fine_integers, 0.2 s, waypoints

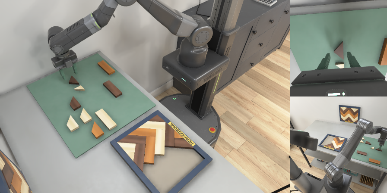R 646 -309 65, 0 1 -100, -100 -3 0, 55. Base. Camera 889 605 855, -42 -52 -74, -78 63 0
64628,-30927,6511,-22560,21800,153,5528,0,0,0

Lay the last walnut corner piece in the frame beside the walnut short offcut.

64698,-30839,6010,-22401,22072,-33,5528,0,-4,-1
